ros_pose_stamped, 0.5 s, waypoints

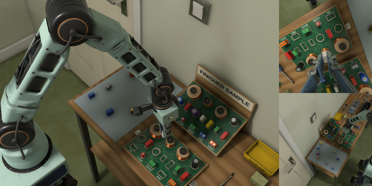R 440 -183 124, 11 -2 -99, 23 97 1, 11. Base. Camera -57 -614 1131, 42 48 -77, 74 -67 -1
pose: {position: {x: 0.4405, y: -0.1825, z: 0.1241}, orientation: {x: 0.114, y: 0.992, z: -0.004, w: 0.055}}
gripper: {position: 0.0108}
base: {forward: 0.0000, left: 0.0000, turn_left: 0.000}

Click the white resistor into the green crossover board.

pose: {position: {x: 0.4006, y: -0.2196, z: 0.0640}, orientation: {x: 0.006, y: 0.999, z: 0.001, w: 0.054}}
gripper: {position: 0.0000}
base: {forward: 0.0001, left: 0.0000, turn_left: 0.000}
